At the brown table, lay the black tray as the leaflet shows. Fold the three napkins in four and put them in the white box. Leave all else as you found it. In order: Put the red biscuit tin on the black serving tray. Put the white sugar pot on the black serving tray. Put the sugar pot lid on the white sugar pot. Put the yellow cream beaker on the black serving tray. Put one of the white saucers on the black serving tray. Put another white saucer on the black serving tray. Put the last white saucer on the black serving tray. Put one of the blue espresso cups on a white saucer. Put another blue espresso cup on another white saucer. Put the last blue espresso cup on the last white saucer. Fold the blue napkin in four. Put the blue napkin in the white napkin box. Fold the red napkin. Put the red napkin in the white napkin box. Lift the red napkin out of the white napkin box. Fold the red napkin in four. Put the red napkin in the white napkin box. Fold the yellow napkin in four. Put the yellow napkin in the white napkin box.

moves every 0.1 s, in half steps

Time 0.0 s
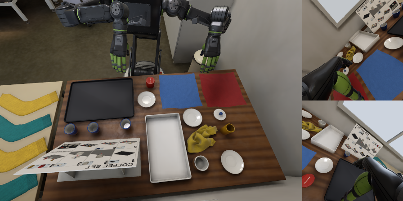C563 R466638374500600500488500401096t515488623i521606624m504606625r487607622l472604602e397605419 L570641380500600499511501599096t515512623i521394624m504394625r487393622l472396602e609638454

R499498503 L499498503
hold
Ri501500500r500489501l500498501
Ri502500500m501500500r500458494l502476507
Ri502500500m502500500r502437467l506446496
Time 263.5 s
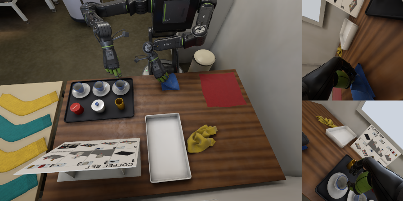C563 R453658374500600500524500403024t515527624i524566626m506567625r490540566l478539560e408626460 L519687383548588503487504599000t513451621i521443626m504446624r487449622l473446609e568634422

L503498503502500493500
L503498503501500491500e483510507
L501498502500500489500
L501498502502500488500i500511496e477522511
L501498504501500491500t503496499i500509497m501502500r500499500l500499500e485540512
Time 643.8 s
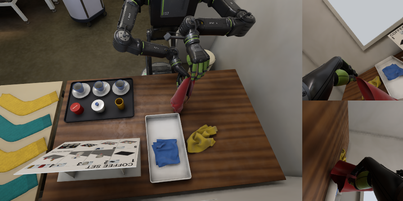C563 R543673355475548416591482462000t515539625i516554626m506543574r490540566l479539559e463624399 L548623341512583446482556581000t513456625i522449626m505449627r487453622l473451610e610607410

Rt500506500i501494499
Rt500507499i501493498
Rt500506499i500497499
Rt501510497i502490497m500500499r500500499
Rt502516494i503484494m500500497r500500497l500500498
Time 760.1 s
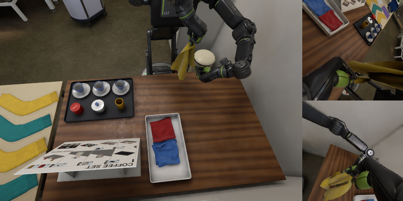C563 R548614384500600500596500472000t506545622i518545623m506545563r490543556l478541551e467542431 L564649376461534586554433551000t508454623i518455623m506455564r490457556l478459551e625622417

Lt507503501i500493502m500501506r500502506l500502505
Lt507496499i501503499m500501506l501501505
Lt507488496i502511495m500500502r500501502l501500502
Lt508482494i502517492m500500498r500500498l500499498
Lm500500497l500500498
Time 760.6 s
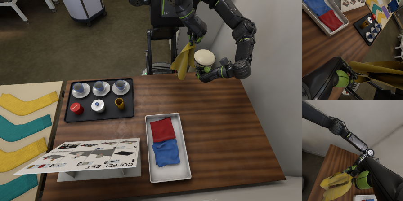C563 R548614384500600500596500472000t506545622i518545623m506545563r490543556l478541551e467542431 L564650376461534586554433551000t510451622i520457623m506456568r490459561l478460555e625622417

Li500512494m500500497r500500497l500499498
Lt505506502i498492503m500500497r500499497l500499498
Lm500500501r500500501l501500500
Lt506505502i500492503l500500502
Lt506509502i500489503m500501504r500500503
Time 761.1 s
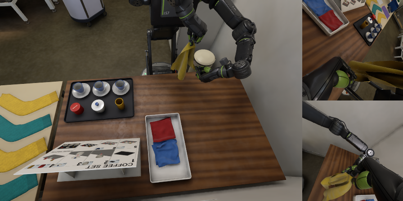C563 R548614384500600500596500472000t506545622i518545623m506545563r490543556l478541551e467542431 L564649376461534586554433551000t508454623i518454624m506456568r490459560l478459555e625622417

Lt506518502i499480503m500501505r500500503l500500503
Lt505524501i499475502m500500506r500500504
Lt502518500i498478500r500500502l501502503
Li499490499r500500502l501501503
Lt501503500r500500502
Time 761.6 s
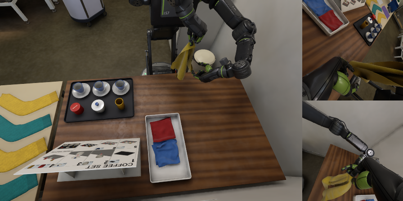C563 R548614384500600500596500472000t506545622i518545623m506545563r490543556l478541551e467542431 L564649376461534586554433551022t513479624i517427626m506456574r490459564l479461559e625622417

Li499501499l500500501
Lr500501501
hold
Lt501500501i499500500
Lt501500500
hold
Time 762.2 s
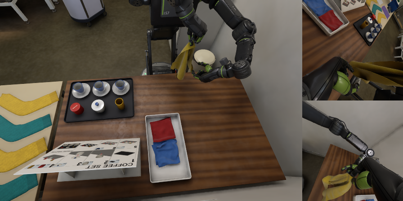C563 R548614384500600500596500472000t506545622i518545623m506545563r490543556l478541551e467542431 L564649376461534586554433551022t515479624i515427626m506456574r490460566l479461560e625622417

hold
hold
hold
hold
hold
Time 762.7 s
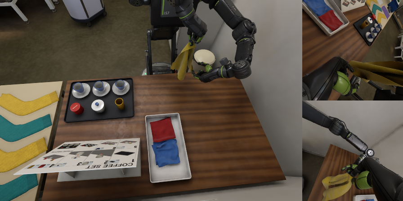C563 R548614384500600500596500472000t506545622i518545623m506545563r490543556l478541551e467542431 L564649376461534586554433551022t515479624i515427626m506456574r490460566l479461560e625622417

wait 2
L498498501498500501500
L500498500
L503500497497502503500
L506500493495502504500
L508500493491502506500
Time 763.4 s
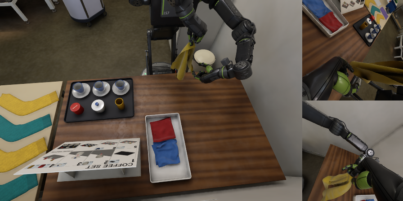C563 R548614384500600500596500472000t506545622i518545623m506545563r490543556l478541551e467542431 L565650375461536585556435552022t515479624i515427626m506456574r490460566l479461560e624623417

R499502503 L509498490490504506500
R499506503 L512500487490504508500
R496510501 L512500487488504509500
R496514501500498500500 L512504487488504509500
R499516503 L511506489490504508500
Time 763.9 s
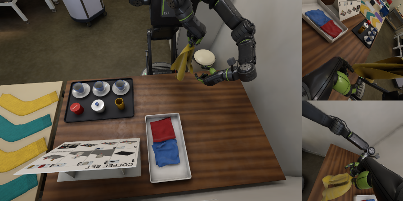C563 R548617384500600500596500473000t506545622i518545623m506545563r490543556l478541551e467543430 L568651371461541582562446556022t515479624i515427626m506456574r490460566l479461560e624623417

R499520503500498500500 L508510493492502507500
R499522503500496500500 L506512493490502508500
R499524503 L505516496490502508500e499504498
R499524503500498500500 L502520499491504506500
R499524503500498500500 L503522501493502505500
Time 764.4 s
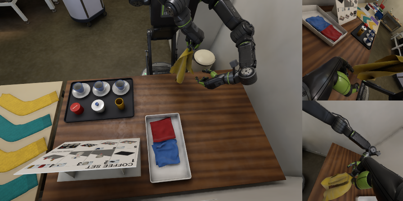C563 R548624384500600500597500475000t506545622i518545623m506545563r490543556l478541551e468545427 L570656368461546580567455559022t515479624i515427626m506456574r490460566l479461560e623625417

R498524501 L501522502493502505500
R496526501498498501500 L503522501493502505500
R497524503498496501500 L500522500493502505500
R499522503 L500520500493502505500
R498518501499498498500 L501518502493502505500
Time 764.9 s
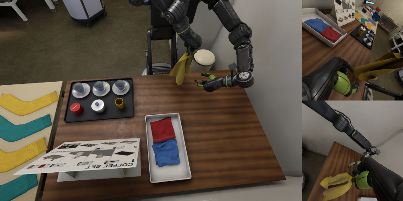C563 R548631384500600500597500478000t506545622i518545623m506545563r490543556l478541551e468548424 L571662368460548578571462560022t515479624i515427626m506456574r490460566l479461560e623628418

R498516501 L501514502495502504500
R499512503500498500500 L501510502497502503500
R499506503 L499506503
R499502503 L499504503498500501500
hold
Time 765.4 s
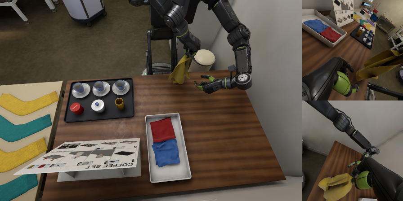C563 R548634384500600500598500479000t506545622i518545623m506545563r490543556l478541551e468549422 L571666368460550577572466560022t515479624i515427626m506456574r490460566l479461560e622630418

hold
hold
hold
hold
hold
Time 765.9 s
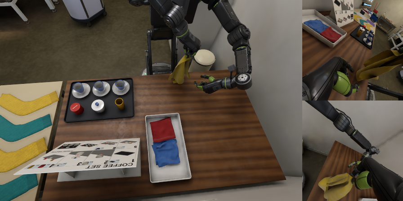C563 R548634384500600500598500479000t506545622i518545623m506545563r490543556l478541551e468549422 L571666368460550577572466560022t515479624i515427626m506456574r490460566l479461560e622630418

hold
hold
hold
hold
hold
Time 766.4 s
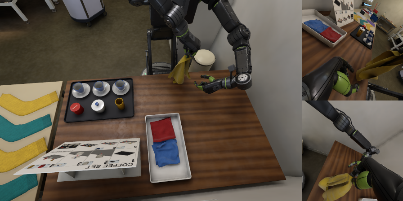C563 R548634384500600500598500479000t506545622i518545623m506545563r490543556l478541551e468549422 L571666368460550577572466560022t515479624i515427626m506456574r490460566l479461560e622630418

hold
hold
hold
hold
hold
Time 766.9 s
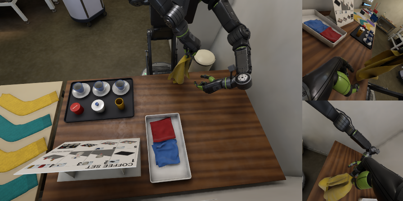C563 R548634384500600500598500479000t506545622i518545623m506545563r490543556l478541551e468549422 L571666368460550577572466560022t515479624i515427626m506456574r490460566l479461560e622630418

hold
hold
hold
hold
hold
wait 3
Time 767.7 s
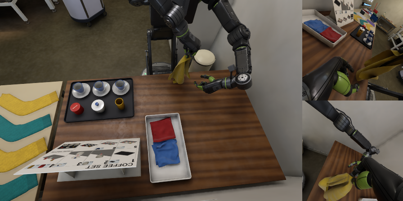C563 R548634384500600500598500479000t506545622i518545623m506545563r490543556l478541551e468549422 L571666368460550577572466560022t515479624i515427626m506456574r490460566l479461560e622630418

hold
hold
hold
hold
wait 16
L497498503502500499500
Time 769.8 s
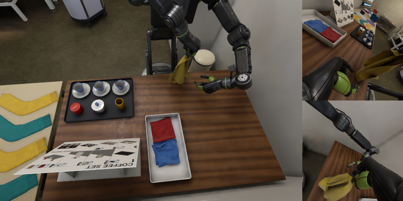C563 R548634384500600500598500479000t506545622i518545623m506545563r490543556l478541551e468549422 L571666368460550577572466560022t515479624i515427626m506456574r490460566l479461560e622630418

L495498504503498497500
L493498503504498494500
L490500502508498493500
L486502503511496489500
L483502505512496487500
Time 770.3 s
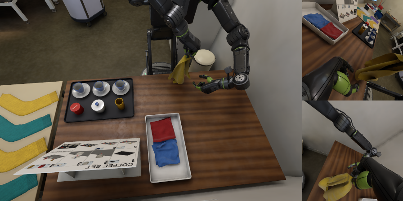C563 R548634384500600500598500479000t506545622i518545623m506545563r490543556l478541551e468549422 L569667368461546579568456559022t515479624i515427626m506456574r490460566l479461560e621630417

L483502505514496486500
L484502504514496486500t500501500
L484502504514496486500
L484502504512494487500
L486500503511496489500
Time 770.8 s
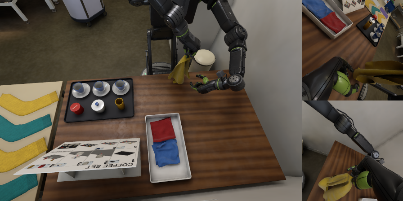C563 R548634384500600500598500479000t506545622i518545623m506545563r490543556l478541551e468549422 L565667368463541583559442555023t515480624i515427626m506456574r490460566l479461560e616628415

L489500504510498492500
L493500505506498493500
L495500504503498497500
hold
hold
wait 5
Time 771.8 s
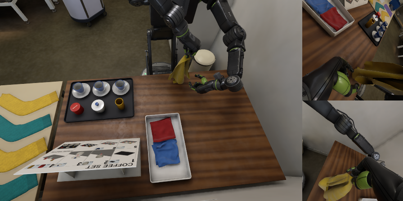C563 R548634384500600500598500479000t506545622i518545623m506545563r490543556l478541551e468549422 L564668369463538585556436553023t515480624i515427626m506456574r490460566l479461560e614628414

L500498504502502499500
L498500505i500502500
L493504509502506499500t500499500i500501500
L491506514502508499500t500500501i500501500
L489508515504510499500t501495500i501506499m500500499
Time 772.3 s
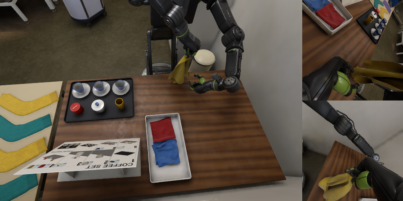C563 R548634384500600500598500479000t506545622i518545623m506545563r490543556l478541551e468549422 L563669371467537587558435549022t515479625i515428626m506456574r490460566l479461560e612629413

L490510517504512499500t500497500i500502500m500501500
L490508517502510499500t500495499i500505499
L492508518502508499500t500501500i499498500m500500501
L495506519502506499500t500501500
L495506519500506500500
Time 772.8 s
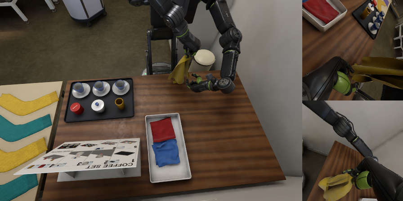C563 R548634384500600500598500479000t506545622i518545623m506545563r490543556l478541551e468549422 L561672375475535590561433542018t515476624i515430625m506457575r490460566l479461560e610630413

L495504519500504500500
L495504519500504500500e510500503
L496502517
L497500514500502500500
L497502510500502500500
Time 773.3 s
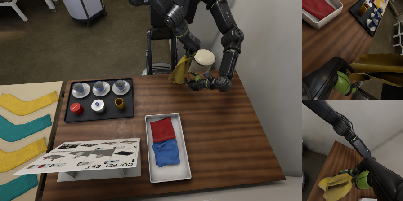C563 R548634384500600500598500479000t506545622i518545623m506545563r490543556l478541551e468549422 L560673379478535591562433540018t515477624i515430625m506457575r490460566l479461560e613631414

L498500507
hold
L499498503
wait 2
Lt500495500i500504500
hold
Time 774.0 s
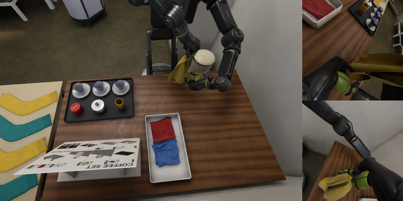C563 R548634384500600500598500479000t506545622i518545623m506545563r490543556l478541551e468549422 L560674379478535591562433540015t515474624i515431625m506457575r490460566l479461560e613632415

Li500504500
Lt500496500i500504500
Li500504500
Lt500496500i500505500
Lt500497500i500505500
Lt500496500i501505500
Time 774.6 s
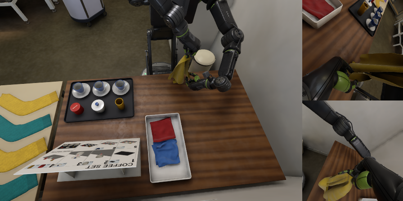C563 R548634384500600500598500479000t506545622i518545623m506545563r490543556l478541551e468549422 L560674379478535591562433540005t515468624i515439625m506457575r490460566l479461560e613632415

Lt500496500i501505500
Lt500496500i501505500
Lt500496500i500505500
Lt500496500i500505500
Lt500496500i501505500
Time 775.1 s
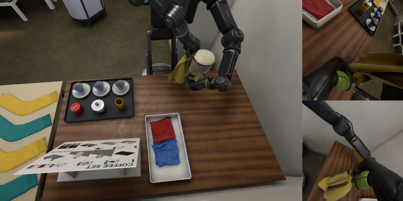C563 R548634384500600500598500479000t506545622i518545623m506545563r490543556l478541551e468549422 L560674379478535591562433540000t515462624i516446626m506457575r490460566l479461560e613632415

Lt500496500i501505499
Lt500495500i501506498
Lt500493500
Lt500493498i501506498m500500499
Lt501484494i502513495m500500497r500500498l500500498
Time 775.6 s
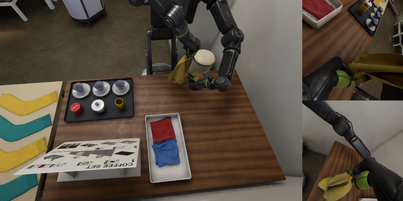C563 R548634384500600500598500479000t506545622i518545623m506545563r490543556l478541551e468549422 L560674379478535591562433540000t515463626i517450625m506457575r490460566l479461560e613632415

Lt502477492i504519492r500500497
Lt502475491i504519491m500500497r500500497l501500497
Lm500500497r500500497
Lm500500497r500500497l501499498
Lm500500497r500500497l501499498
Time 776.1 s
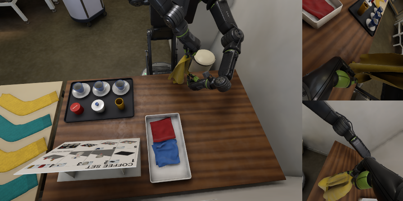C563 R548634384500600500598500479000t506545622i518545623m506545563r490543556l478541551e468549422 L560674379478535591562433540000t515463626i517450625m506456570r490460561l479461556e613632415

Lm500500497r500500497l500500498
Lm500500497l500500498
Lm500500497r500499497l500500498
Lm500500497l500499498
hold
Lm500499498r499499499l500499499
Ll500499499
Lm500499499r499499499
Lr500498499
L501496502
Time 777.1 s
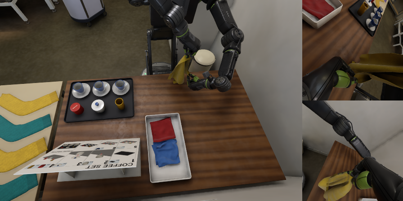C563 R548634384500600500598500479000t506545622i518545623m506545563r490543556l478541551e468549422 L560674379478535591562433540000t515463626i517450625m506455563r490458556l478458551e613632415

R498498501 L503494503497502499500
R496498500 L508490503494504500500
R495496498500498500500 L512486502492506501500
R494496496 L516482502487506501500
R493496494 L520476503484508502500
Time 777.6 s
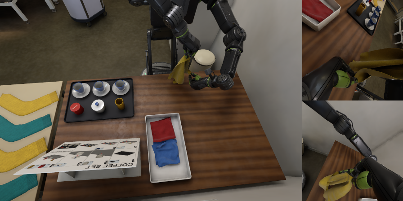C563 R547634383500600500598500480000t506545622i518545623m506545563r490543556l478541551e467550422 L563671379482541590564436542000t515462626i517450625m506455563r490457556l478458551e617630415

R491494495500498500500 L527472502482510503500
R491494493 L529470502479510502500
R491494493500498500500 L529468503479510502500
R489494494500498500500 L531468503479510502500
R488492492500496500500 L531468503477510501500
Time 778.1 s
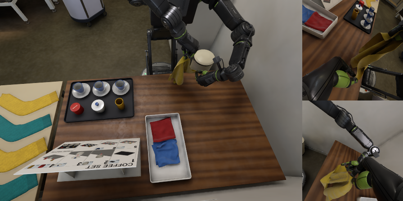C563 R545633381500600500598500482000t506545622i518545623m506545563r490543556l478541551e465551421 L571664379489557581570446547000t515462626i517450625m506455563r490457556l478458551e626625419

R490494491 L530468501477508501500
R491494493500498500500 L528468500477508501500
R490496491 L527468498477508501500
R489496489498498501500 L525466497477508501500
R489496489498496501500 L523466493475506501500e525478514
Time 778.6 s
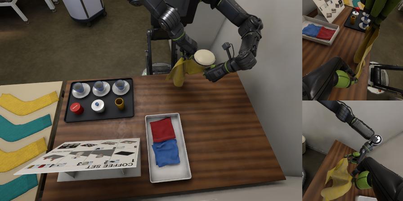C563 R543632378500600500599500484000t506545622i518545623m506545563r490543556l478541551e463553420 L579657378494573568573457552000t515462626i517450625m506455563r490457556l478458551e635621423

R490496487500496500500 L519464488472506500500e523476515
R492498486 L518464486472506500500
R490498487500496500500 L517464483472504500500
R492498484 L515464483472502500500
R492498484499496498500 L515462483472502500500
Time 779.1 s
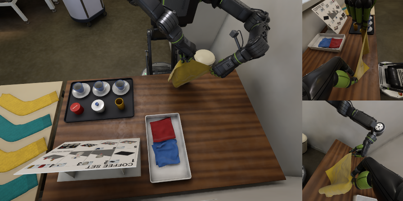C563 R541632373499600500599501487000t506545622i518545623m506545563r490543556l478541551e462556417 L585648372497589545576473559000t515462626i517450625m506455563r490457556l478458551e641615428

R490498485e490524485 L515462483471502498500
R490498485500496500500e490524485 L514464481471502498500
R490498485e493522483 L514464481471502498500
R489498483500498500500 L516466481471500498500
R490498485500496500500 L514468481473498498500
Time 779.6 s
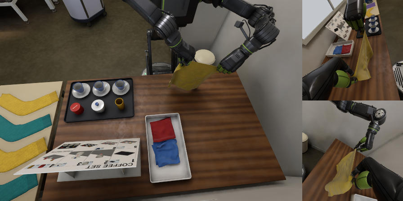C563 R539632368500600500600500490000t506545622i518545624m506545563r490543556l478541551e459561414 L589638366498598519577489563000t515461626i517449626m506455563r490457556l478458551e645612432

R488498485 L512472480478498498500
R485500484500498500500 L508478476480498497500
R483500485 L503484469484498498500
R481498486500498500500e492518490 L499488464488498498500
R481498486e489522489 L493492462493498498500
